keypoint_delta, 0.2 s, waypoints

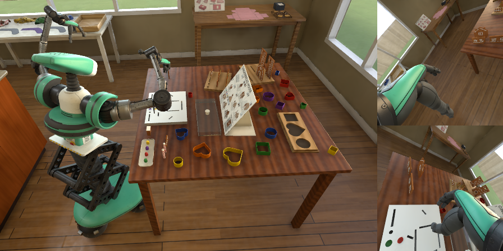R -198 795 1388, -1 100 0, 50 1 86, 49, tips 15 14 124, 24 78 126, 6 79 125, -10 40 66, -21 39 59. L -777 611 1564, 0 100 0, -47 0 -88, 96, tips 15 12 123, 24 -105 124, 6 -106 125, -10 -40 66, -21 -39 59. Base. Camera 1033, -2 68 73, 100 3 0

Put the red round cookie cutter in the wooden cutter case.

R539540520509500508495500492t500502500i500498500m500499500r500500500l501500500 L500501500499500501499500501t500500500i499500500m500500500r500500500l500500500 B500500500
